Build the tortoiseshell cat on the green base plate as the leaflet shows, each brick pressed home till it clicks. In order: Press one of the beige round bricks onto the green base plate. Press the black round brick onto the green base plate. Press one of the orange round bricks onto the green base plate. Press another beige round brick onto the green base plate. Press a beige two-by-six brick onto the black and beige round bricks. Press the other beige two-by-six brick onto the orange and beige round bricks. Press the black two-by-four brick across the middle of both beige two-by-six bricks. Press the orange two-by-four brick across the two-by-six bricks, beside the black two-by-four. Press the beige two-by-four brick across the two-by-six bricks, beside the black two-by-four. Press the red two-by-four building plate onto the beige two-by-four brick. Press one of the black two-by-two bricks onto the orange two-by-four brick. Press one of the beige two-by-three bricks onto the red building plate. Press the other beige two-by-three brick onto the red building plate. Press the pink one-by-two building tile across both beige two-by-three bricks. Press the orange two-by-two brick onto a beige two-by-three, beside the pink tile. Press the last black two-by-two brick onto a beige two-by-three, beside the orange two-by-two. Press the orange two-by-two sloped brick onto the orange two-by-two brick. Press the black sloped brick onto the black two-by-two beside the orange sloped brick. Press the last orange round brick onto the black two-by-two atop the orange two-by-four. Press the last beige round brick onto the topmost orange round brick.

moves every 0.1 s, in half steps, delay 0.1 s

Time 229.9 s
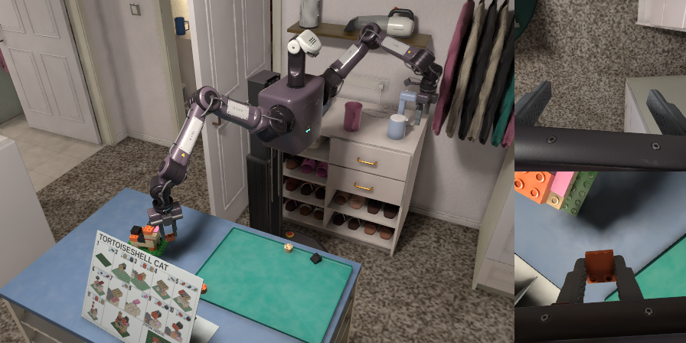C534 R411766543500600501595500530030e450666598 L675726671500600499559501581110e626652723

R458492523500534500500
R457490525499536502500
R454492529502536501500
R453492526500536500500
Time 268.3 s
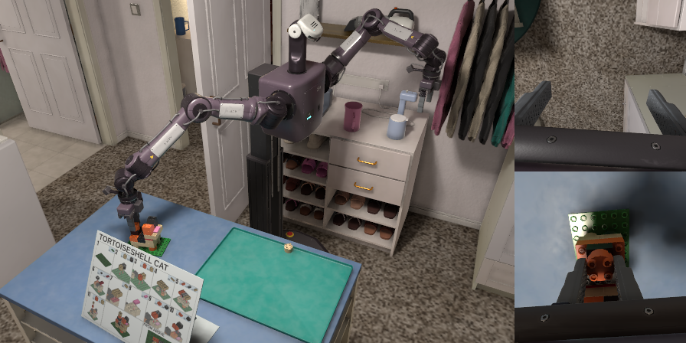C534 R376775565499600499523501597029e442670595 L675711671500600499559501581110e626637723

hold
hold
hold
hold
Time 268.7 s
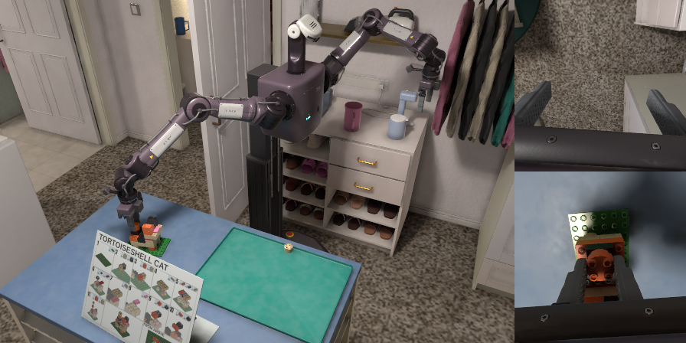C534 R376775565499600499523501597029e443669595 L675711671500600500559500581110e626637723

R501504498500500500516
hold
hold
R499504496
hold
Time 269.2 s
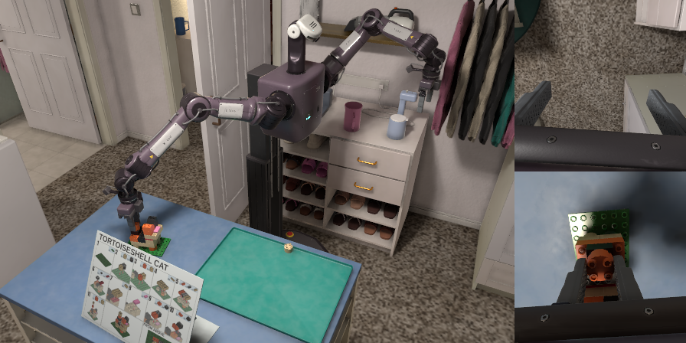C534 R377775565499600499522501597035e443669595 L675711671500600500559501581110e626637723

R499504498
hold
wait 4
R496504499
hold
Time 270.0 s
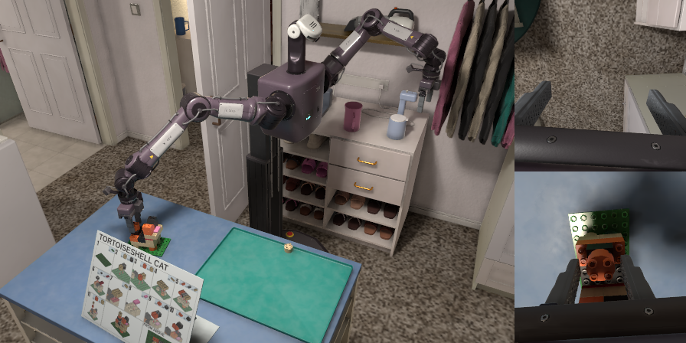C534 R376775565499600499523501597045e442669595 L675711671500600499559501581110e626637723

hold
hold
R499498498 L503496497
R499486498e498470516 L503484497e495484534
R499472498e498456516 L503470497e495468534
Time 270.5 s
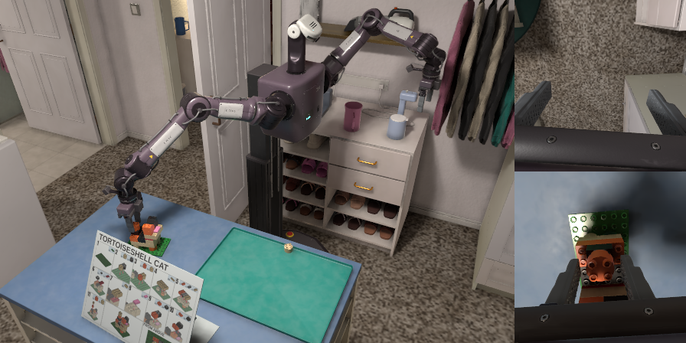C534 R376774565499600499522501597045e443669595 L675710671500600500559501581110e626637723

R499468498e498452516 L503466497e495464534
R501478498e497462518 L503476497e495474534
R501492498 L503490497e495488534
hold
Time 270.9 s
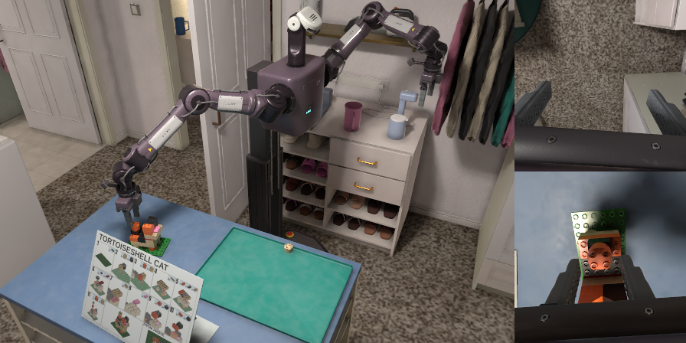C534 R376767566499600499523501597045e443662595 L675703671500600499559501581110e626630723

hold
L502500494
hold
R499500498
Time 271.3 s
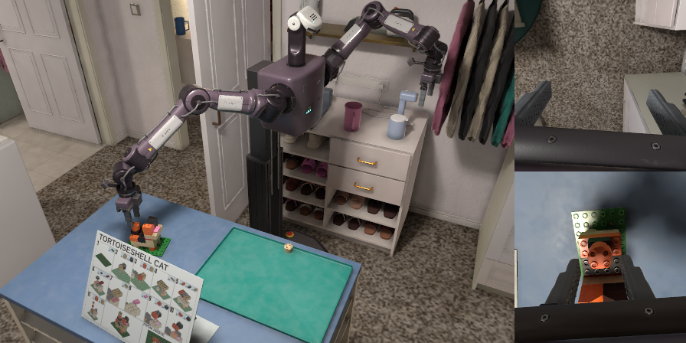C534 R377767566499600499522501597045e443662595 L675704671500600500559501581110e626629723

R503488497
R512476495502502501500
R531472492
R555476491500504500500
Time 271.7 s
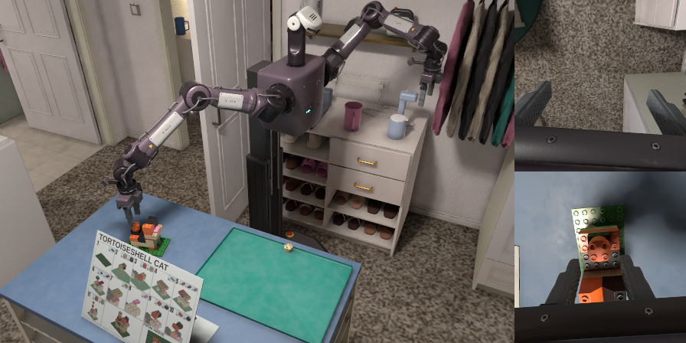C534 R380762565499600500523500597045e445656595 L675703671500600500559500581110e626629722

R576486488500504500500
R591500486501504498500
R598510484501506498500
R600516485500506500500
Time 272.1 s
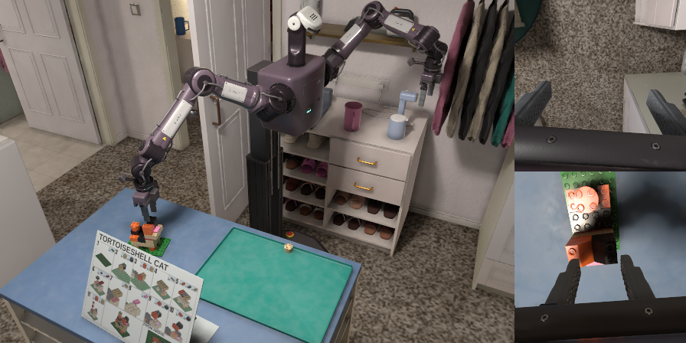C534 R399761563499600500527501596045e450644598 L675704671500600500559501581110e626629722

R599520487500506500500
R599520487501506498500
R599518487501508498500
R598518486502508499500
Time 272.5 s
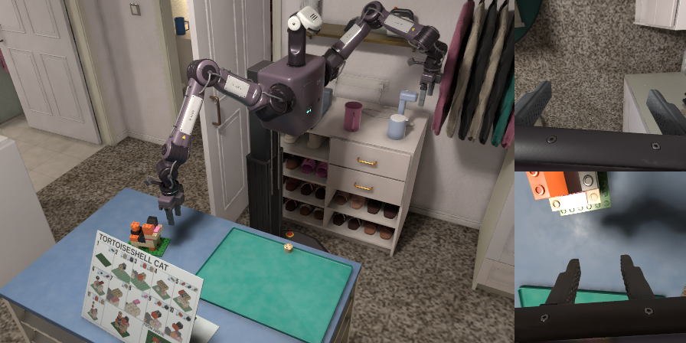C534 R419764561499600499531501595045e452640600 L675703671500600500559500581110e626629723

R598518486502506499500
R600520485500506500500
R600520485500508500500
R599518487501508498500
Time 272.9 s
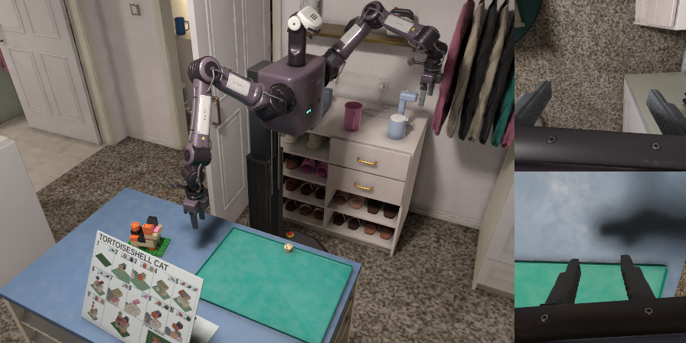C534 R441767558499600500537501593045e453639599 L675703671500600500559500581110e626629723

R598518486501506498500
R598520486500506500500
R599520487502506501500
R600518485502506501500
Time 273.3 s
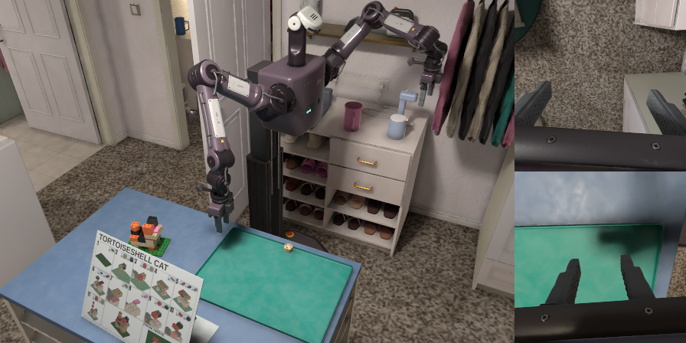C534 R466771556499600500542500591045e453642593 L675703671500600499559501581110e626629723

R598518484500508500500
R599520487501508498500
R599518487501506498500
R598518484500504500500
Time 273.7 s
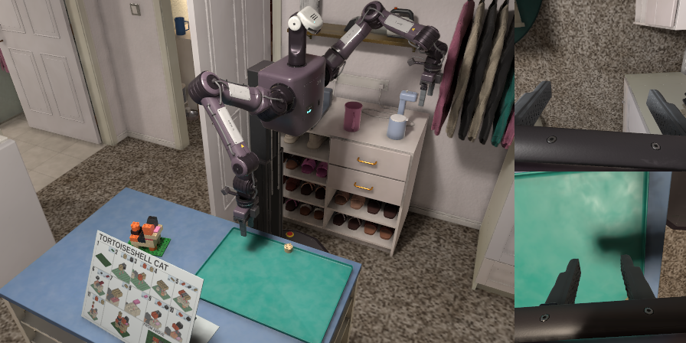C534 R489775553500600500547500588045e454650583 L675703671500600500559500581110e626629723

R598520484500506500500
R598522484500506500500
R591524486500504500500
R580528488500504500500
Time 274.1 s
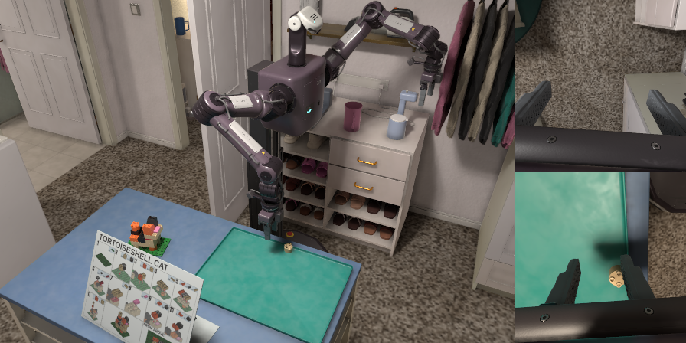C534 R510779551500600500551500586045e458664570 L675703671500600500559500581110e626629723

R563532491500504500500
R546534492
R526530495
R512524495
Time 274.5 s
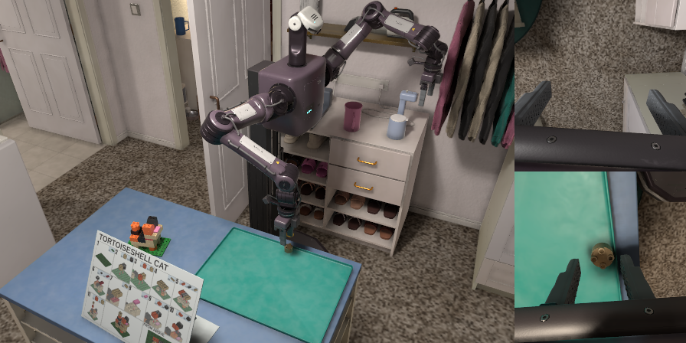C534 R521785550500600500552500585045e463675563 L675703671500600500559500581110e626629723

R504516495
hold
hold
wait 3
R504504495
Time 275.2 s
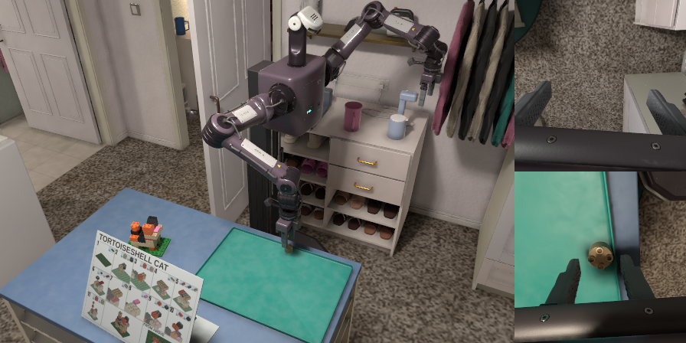C534 R521786550500600500552500585045e464676562 L675703671500600499559501581110e626629723

hold
hold
hold
R501514496
R501524496
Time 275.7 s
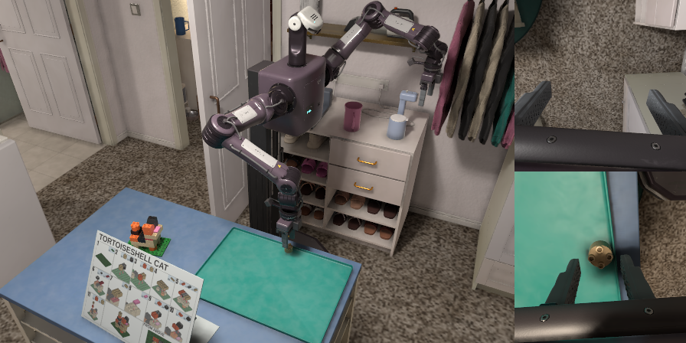C534 R521787550500600500552500585045e464677562 L675703671500600500559501581110e626629723

R501530496500502500500
R499528496
R501524498
R501518496
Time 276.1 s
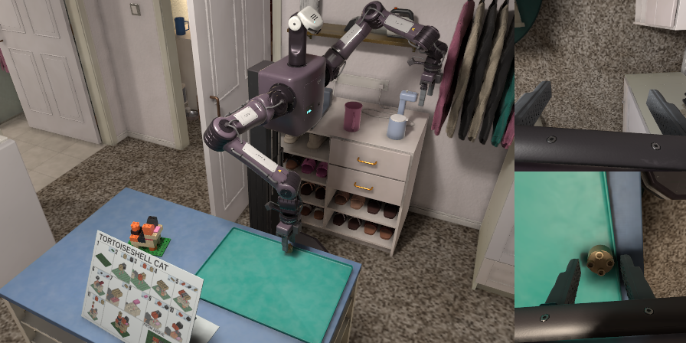C534 R521792550500600500553500585045e465679561 L675703671500600500559501581110e626629723

R499512496
hold
R501504496
hold
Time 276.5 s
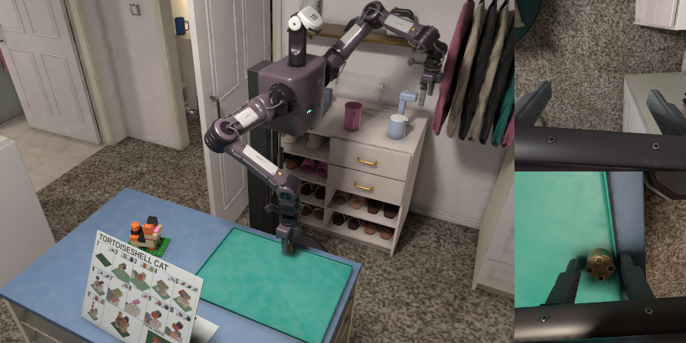C534 R521793550500600500553500585045e466680560 L675703671500600499559501581110e626629723

R501504496500500500460
R501504496500500500460
R501504496500500500460
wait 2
R501504496502500501464
hold
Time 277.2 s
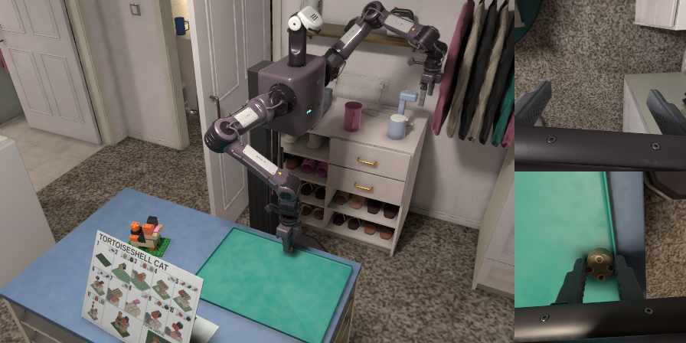C534 R521793550500600500553500585031e466680560 L675703671500600499559501581110e626629723

hold
R501502496
R499488496
R495472496
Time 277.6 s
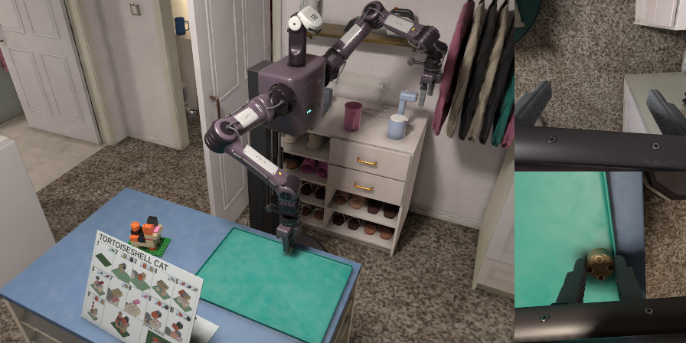C534 R521792549500600500553500585031e465679561 L675703671500600500559500581110e626629723

R477460500500502500500
R455456504500504500500e461430543
R428460504500506500500
R409468505501508498500
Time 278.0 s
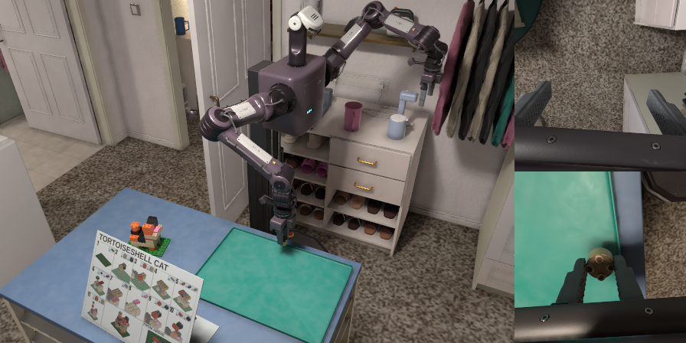C534 R511782551500600500555500583031e459667568 L675703671500600500559501581110e626629723

R400476507502508499500
R400480507502508501500
R398482506500508500500
R398484506500508500500
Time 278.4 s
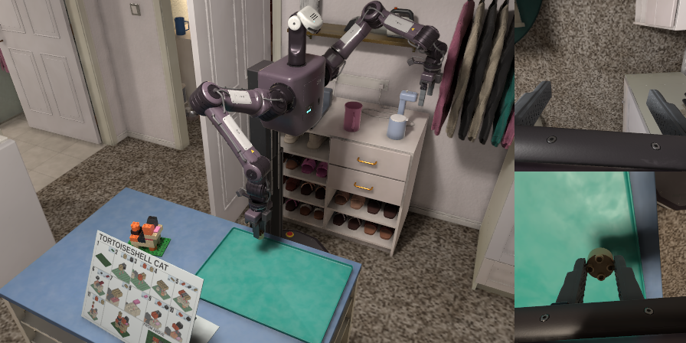C534 R492777553500600500560500580031e455654578 L675703671500600499559501581110e626629723

R398484506502510501500
R396482506501510502500
R396482506499510502500e493456575
R396482508500510500500
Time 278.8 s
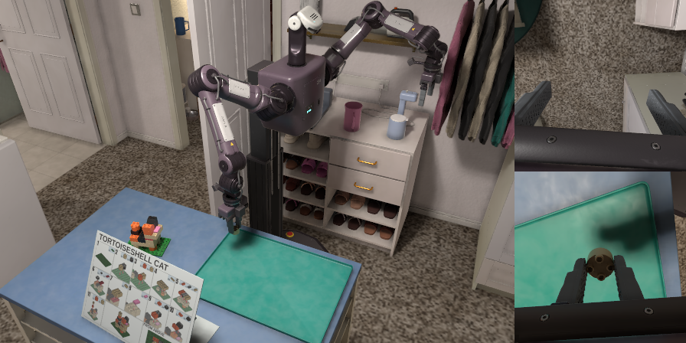C534 R469772555500600500566500575031e454644590 L675703671500600499559501581110e626629723

R396482506500510500500
R395482505500510500500
R396484506502510501500
R396484508501510502500
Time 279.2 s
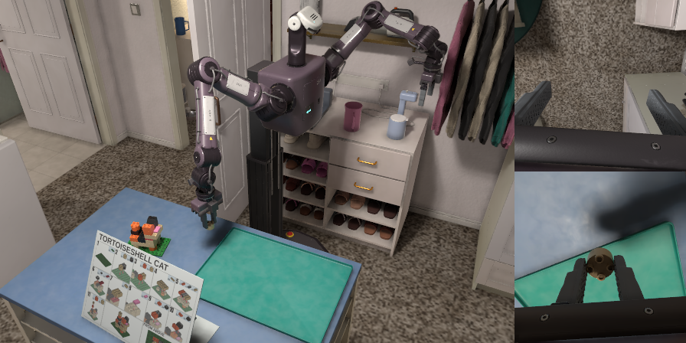C534 R443767558501600500572499569031e453639600 L675703671500600499559501581110e626629723

R396482508499510502500
R396482508500510500500
R396482508500510500500
R396482506499510502500
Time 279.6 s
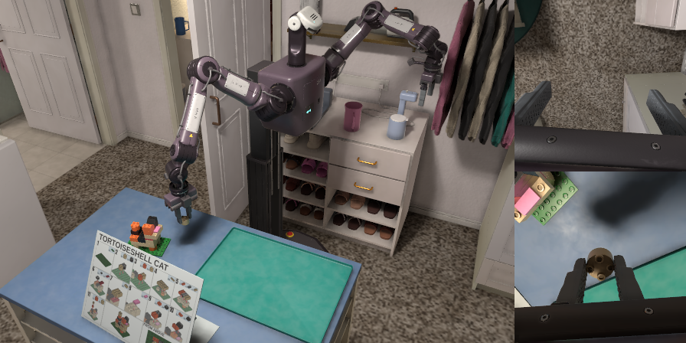C534 R420762561501600500577500563031e451640602 L675703671500600499559501581110e626629723

R396484506501510502500
R396484508502510501500
R396484508500510500500
R398490506499508502500
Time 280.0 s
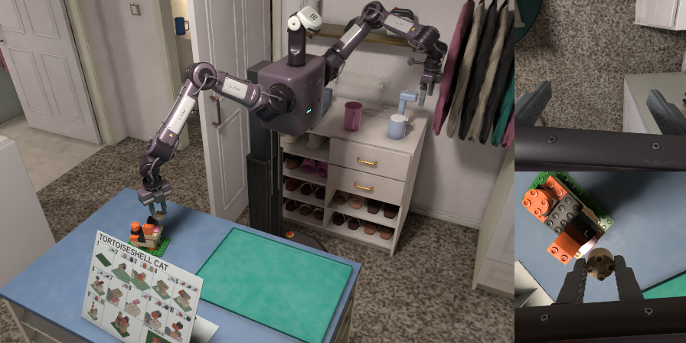C534 R400758563501600500581499558031e449643601 L675703671500600499559501581110e626629723

R409502507499506502500
R422514505500506500500
R441530502502506501500
R460542501501504502500
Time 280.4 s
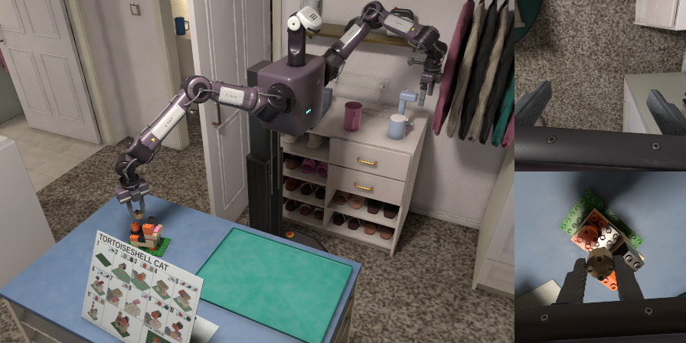C534 R380759565501600500584499554031e445653598 L675703671500600499559501581110e626629723

R480538498
R492528498
R499516498500500500500
hold
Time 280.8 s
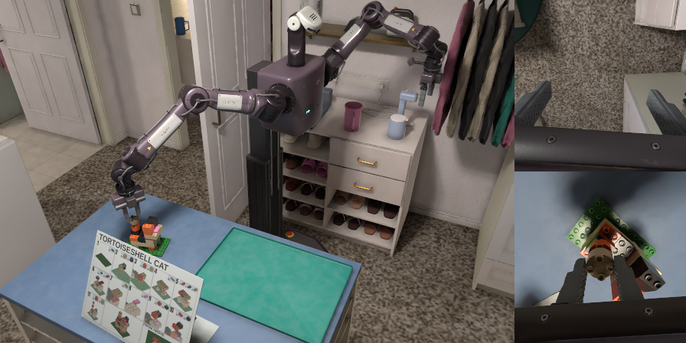C534 R377766565500600500585500553031e442662596 L675703671500600500559501581110e626629722

hold
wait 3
R497504497
R496504499
hold
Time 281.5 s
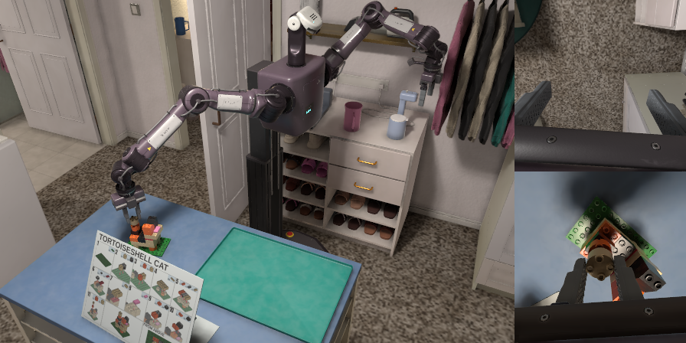C534 R377766565500600500585500553031e442662596 L675703671500600499559501581110e626629723

hold
hold
R499508498
R499512498
R499512496
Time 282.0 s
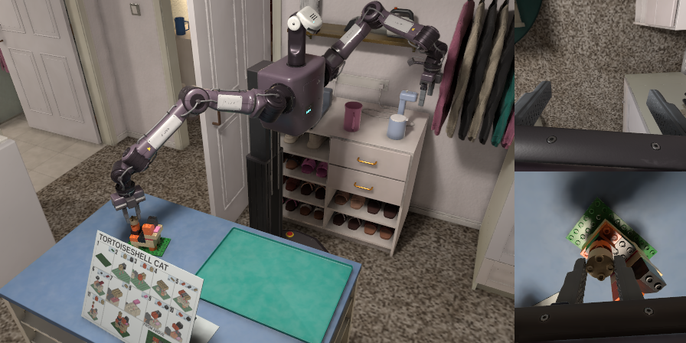C534 R376766566500600500585500553031e442663596 L675703671500600499559501581110e626629722

R499510496
R499510496
hold
R499506498
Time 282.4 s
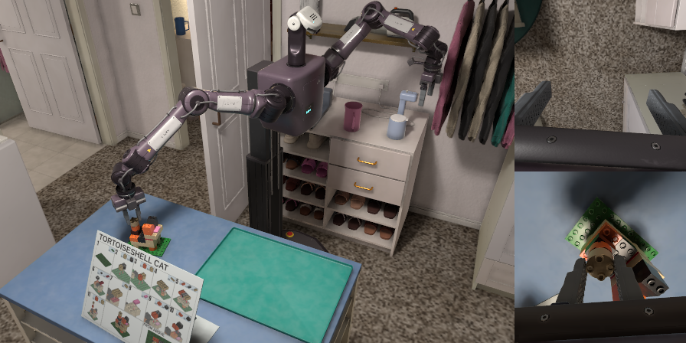C534 R377768565500600500585500553031e442664596 L675703671500600499559501581110e626629722

hold
hold
R499512498502500501500
R501516498
R501520498
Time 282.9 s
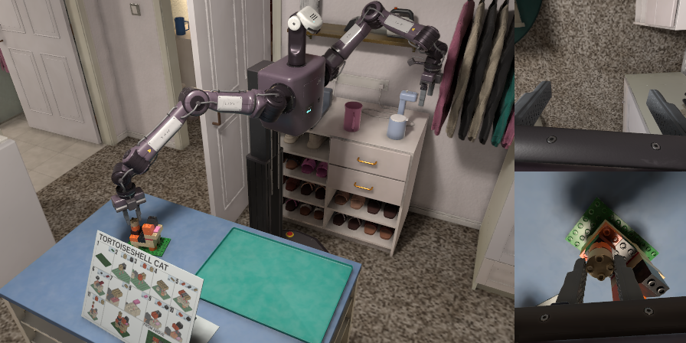C534 R377768565499600500585500553031e442664596 L675704671500600499559501581110e626629723

R501522498
R501522498
hold
R501524498
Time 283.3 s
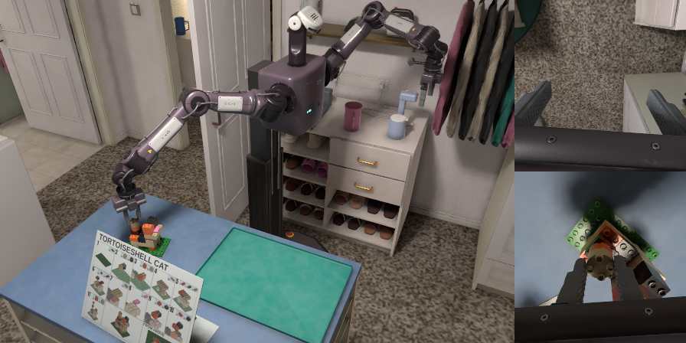C534 R377769565499600500585501553031e441665595 L675704671500600499559501581110e626629723

R501522496
R501514496
R499508496
R499506498
R501506498
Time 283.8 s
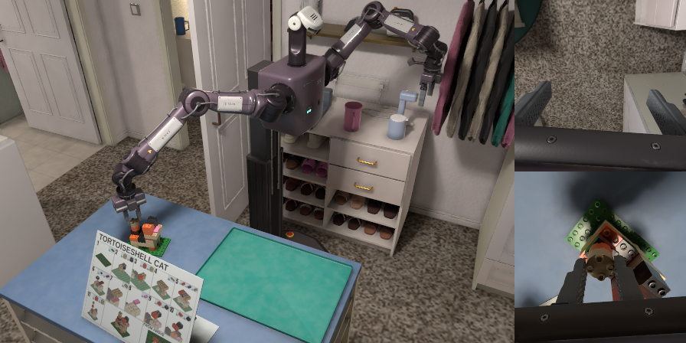C534 R376769565500600500585500553031e441665595 L675703671500600499559501581110e626629723

hold
hold
R499502496500500500500
hold
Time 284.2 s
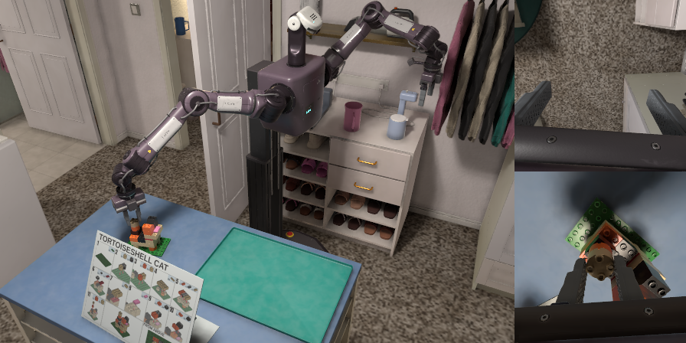C534 R377769565500600500585500553031e441664596 L675703671500600499559501581110e626629722

hold
hold
R499502498500500500529
hold
hold
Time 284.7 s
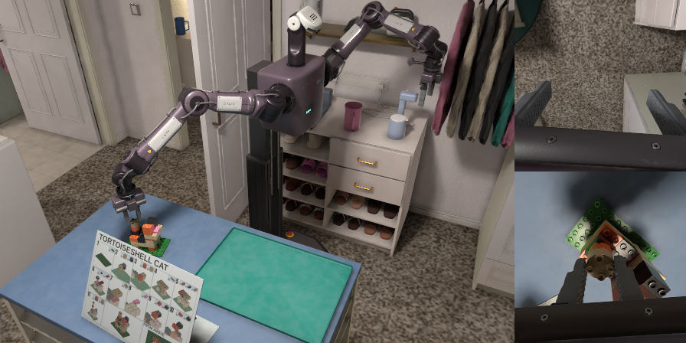C534 R377769565500600500585500553033e442664596 L675703671500600500559501581110e626629722

hold
hold
hold
hold
R495498503
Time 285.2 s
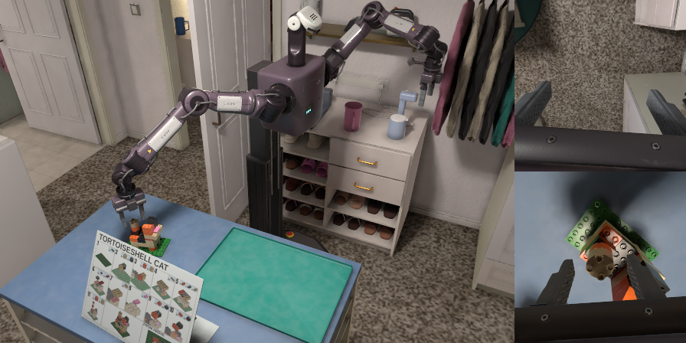C534 R377768565500600500585500553060e442664596 L675703671500600499559501581110e626629723

R490488512
R483472522
R477458529
R469444537
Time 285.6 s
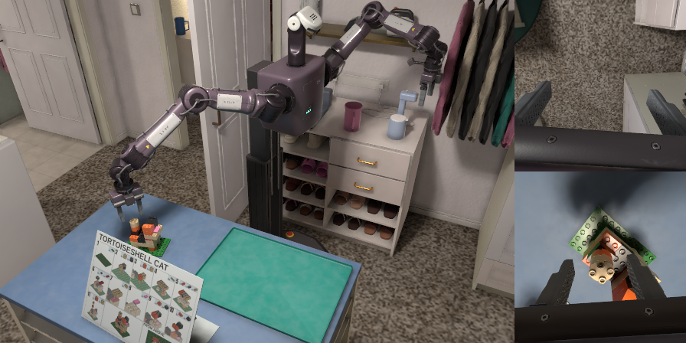C534 R373762570500600500585500553060e442661598 L675703671500600500559500581110e626629723

R465436542
R465438542
R469446537
R474458532
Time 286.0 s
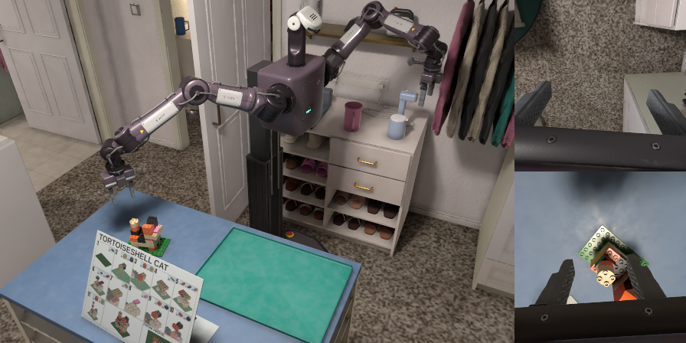C534 R366748580500600500585500553060e442656602 L675703671500600499559501581110e626629722

R478470527
R482486520
R488502511
R495508505
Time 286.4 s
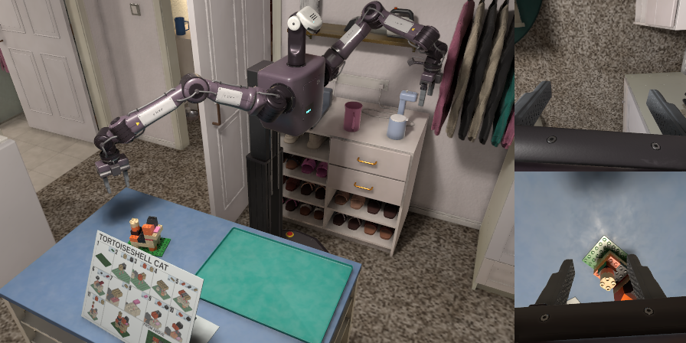C534 R362743585500600500585500553060e442655604 L675703671500600499559501581110e626629722

hold
R499504496
hold
hold
